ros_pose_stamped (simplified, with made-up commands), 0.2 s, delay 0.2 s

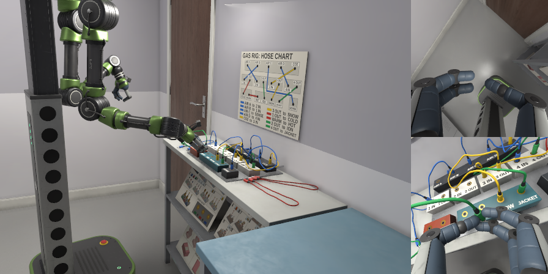R 482 -403 932, 77 -12 -63, -35 -91 -25, 0, tips 0 -8 128, 12 12 132, -12 -1 129. L 358 340 1058, 11 33 -94, 48 -84 -24, 16, tips 0 17 130, 12 -16 131, -12 -16 130. Base. Camera -301 -1566 1334, 54 80 -24, 83 -55 3
right_pose: {position: {x: 0.4817, y: -0.4026, z: 0.9324}, orientation: {x: -0.876, y: 0.215, z: -0.430, w: 0.036}}
right_gripper: {position: 0.0000}
right_thumb: {thumb_x: 0.0000, thumb_y: -0.0083, thumb_z: 0.1283}
right_index: {index_x: 0.0115, index_y: 0.0118, index_z: 0.1324}
right_middle: {middle_x: -0.0115, middle_y: -0.0009, middle_z: 0.1292}
left_pose: {position: {x: 0.3582, y: 0.3404, z: 1.0580}, orientation: {x: -0.955, y: -0.239, z: -0.093, w: 0.149}}
left_gripper: {position: 0.0161}
left_thumb: {thumb_x: 0.0000, thumb_y: 0.0171, thumb_z: 0.1298}
left_index: {index_x: 0.0115, index_y: -0.0160, index_z: 0.1307}
left_middle: {middle_x: -0.0115, middle_y: -0.0161, middle_z: 0.1305}
base: {forward: 0.0000, left: 0.0000, turn_left: 0.000}

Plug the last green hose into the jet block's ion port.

right_pose: {position: {x: 0.4973, y: -0.4060, z: 0.9264}, orientation: {x: -0.869, y: 0.220, z: -0.442, w: 0.040}}
right_thumb: {thumb_x: 0.0000, thumb_y: -0.0040, thumb_z: 0.1257}
right_index: {index_x: 0.0115, index_y: 0.0043, index_z: 0.1279}
right_middle: {middle_x: -0.0115, middle_y: -0.0019, middle_z: 0.1282}
left_pose: {position: {x: 0.3584, y: 0.3404, z: 1.0580}, orientation: {x: -0.955, y: -0.239, z: -0.093, w: 0.149}}
left_thumb: {thumb_x: 0.0000, thumb_y: 0.0176, thumb_z: 0.1300}
left_index: {index_x: 0.0115, index_y: -0.0155, index_z: 0.1311}
left_middle: {middle_x: -0.0115, middle_y: -0.0153, middle_z: 0.1309}
base: {forward: 0.0001, left: 0.0000, turn_left: 0.000}
